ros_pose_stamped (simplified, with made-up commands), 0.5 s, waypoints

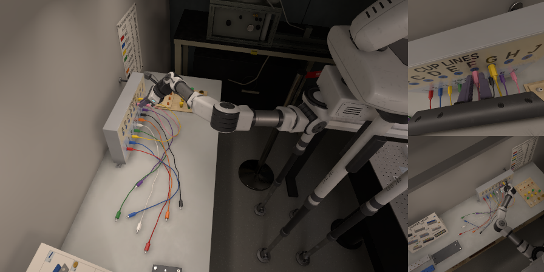R 966 -163 975, 71 0 -70, -1 -100 -1, 15. Base. Camera 646 717 1760, 0 -67 -74, -99 -9 9
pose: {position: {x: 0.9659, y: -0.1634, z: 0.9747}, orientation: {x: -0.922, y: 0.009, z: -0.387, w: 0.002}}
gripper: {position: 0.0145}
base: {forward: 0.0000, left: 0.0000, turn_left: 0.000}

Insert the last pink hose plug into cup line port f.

pose: {position: {x: 0.9805, y: -0.1628, z: 0.9739}, orientation: {x: -0.920, y: 0.007, z: -0.392, w: -0.002}}
gripper: {position: 0.0000}
base: {forward: 0.0001, left: 0.0000, turn_left: 0.000}
